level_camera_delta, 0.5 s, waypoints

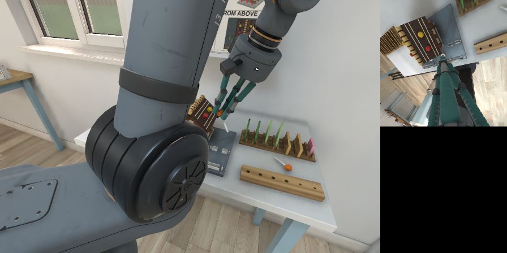R 96 244 441, -27 93 24, 96 28 -3, 21. Base. Camera 1248, 1 56 83, 100 -1 0

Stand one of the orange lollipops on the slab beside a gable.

R392491502534498528495 B500500500
